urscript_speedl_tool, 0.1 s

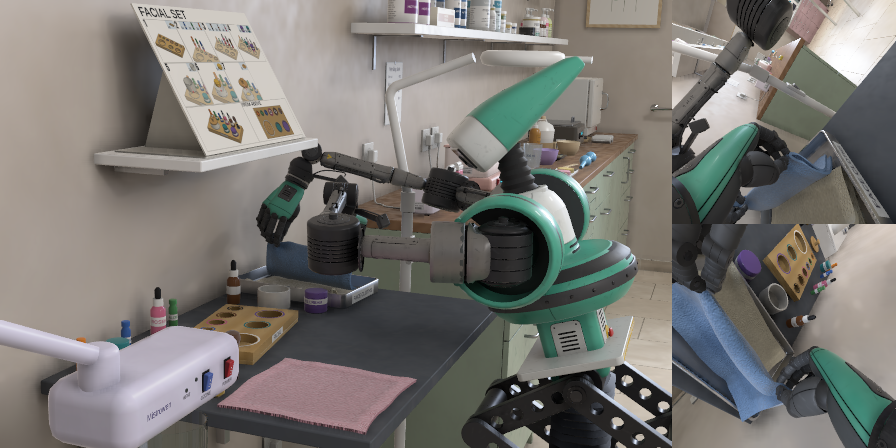R -129 452 2208, -22 90 37, -44 24 -86, 0, tips 17 47 121, 21 63 124, 4 59 125, -13 56 121, -27 58 109. L 32 456 2095, -22 91 36, -45 23 -86, 0, tips 15 -58 119, 22 -70 125, 4 -69 124, -12 -67 122, -28 -69 109. Base. Camera 1343, 0 18 98, 100 -2 0

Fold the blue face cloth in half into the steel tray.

speedl(in_tool([0.010, 0.044, 0.026, -0.07, 0.00, 0.03]), a=5) # right
rq_move(255) # right
set_thumb([0.000, 0.000, 0.000]) # right
set_index([0.000, 0.000, 0.000]) # right
set_middle([0.000, 0.000, 0.000]) # right
set_ring([0.000, 0.000, 0.000]) # right
set_little([0.000, 0.000, 0.000]) # right
speedl(in_tool([0.014, 0.044, 0.022, -0.08, 0.04, 0.02]), a=5) # left
rq_move(255) # left
set_thumb([0.000, 0.000, 0.000]) # left
set_index([0.000, 0.000, 0.000]) # left
set_middle([0.000, 0.000, 0.000]) # left
set_ring([0.000, 0.000, 0.000]) # left
set_little([0.000, 0.000, 0.000]) # left
set_base([0.000, 0.000, 0.00])
